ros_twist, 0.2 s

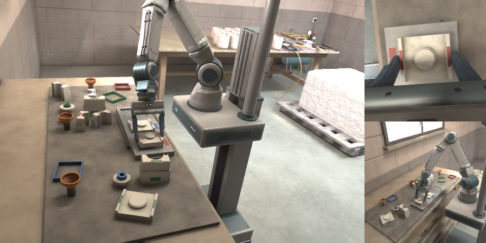R 397 232 69, 2 43 -90, 100 -4 0, 83. Base. Camera 698 1131 614, -38 -81 -45, -92 38 10

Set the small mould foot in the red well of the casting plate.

twist: {linear: {x: -0.005, y: -0.007, z: -0.029}, angular: {x: 0.00, y: 0.00, z: 0.00}}
gripper: {position: 0.072}
cmd_vel: {linear: {x: 0.000, y: 0.000}, angular: {z: 0.00}}
